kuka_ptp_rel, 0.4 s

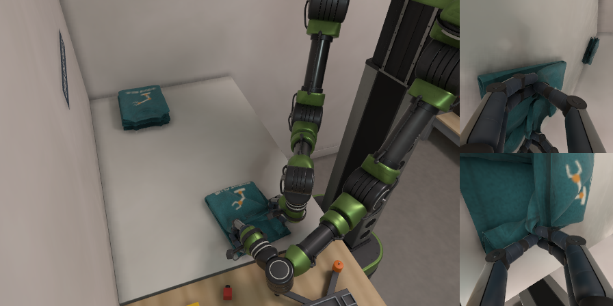R joints -46 23 81 4 -100 137, 443 90 845, 0 -57 -82, 0 -82 57, 0, tips 0 -6 142, 12 7 145, -12 7 145. L joints 10 25 55 89 -99 80, 598 92 845, 0 -77 -64, 1 -64 77, 0, tips 0 4 141, 12 -7 144, -12 -8 144. Torso joints 612. Base. Camera 951 625 1791, -38 -62 -69, -86 50 2

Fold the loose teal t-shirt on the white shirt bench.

R: PTP_REL {A1 2.32, A2 -2.50, A3 8.97, A4 5.25, A5 -1.68, A6 -0.61}
L: PTP_REL {A1 -0.54, A2 -1.70, A3 7.94, A4 -0.94, A5 0.58, A6 5.72}
